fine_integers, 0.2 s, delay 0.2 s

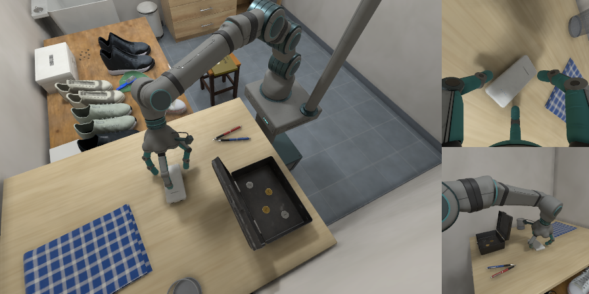R 678 297 49, 12 50 -86, 94 22 26, 105, tips 0 -63 179, 54 31 179, -54 31 179. Camera 637 625 723, -21 -45 -87, -91 42 0
67826,29663,4870,-16936,-22838,-7162,10495,0,-6276,17911,5357,3120,17930,-5375,3104,17931

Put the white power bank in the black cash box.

68521,30441,5472,-19644,-22244,-4775,11007,0,-6441,17906,5585,3275,17918,-5600,3213,17921
